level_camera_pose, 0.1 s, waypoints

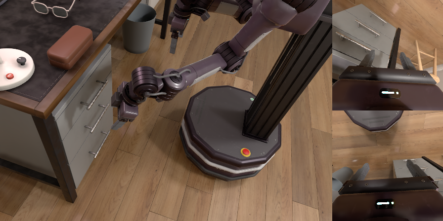R 128 626 898, 0 100 0, -29 0 -96, 110. L -75 688 544, -40 91 12, 13 18 -97, 73. Camera 802, 10 76 64, 99 -13 0
R532657475500600500471500404110 L481672386460591512513518403073

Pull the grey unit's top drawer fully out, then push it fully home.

R532657474500600500471500404110 L481672387459590512513519403063
